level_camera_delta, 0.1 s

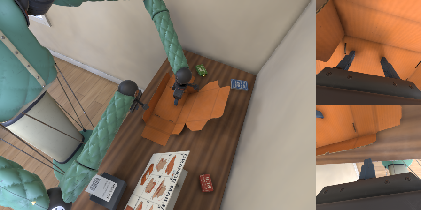R -89 842 513, 9 98 19, -40 21 -89, 0. L 156 926 631, 1 100 0, -41 0 -91, 76. Base. Camera 1801, 3 85 53, 100 -3 0

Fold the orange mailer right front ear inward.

R500520496 L498509502501501500501 B500500500
